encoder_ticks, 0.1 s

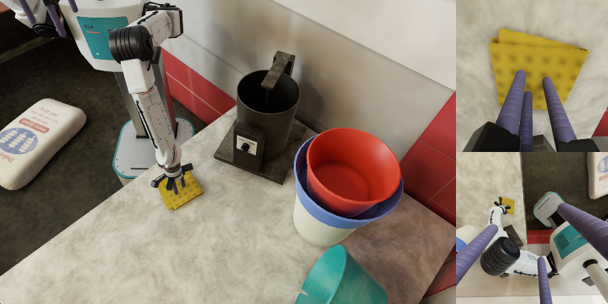R joints 155 14 71 75 99 137 -172, 433 7 725, 0 0 -100, 0 -100 0, 116. L joints 117 -9 -10 101 47 -22 -67, 565 264 33, 3 1 -100, -60 -80 -2, 35. Torso joints 719. Camera 1235 489 1221, -58 -1 -81, -1 100 0
3815,2205,2861,2899,3171,3610,91,116,3377,1946,1935,3198,2578,1799,1285,35,719

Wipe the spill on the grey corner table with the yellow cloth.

3815,2205,2862,2899,3171,3611,90,116,3392,1952,1941,3208,2576,1802,1280,38,719
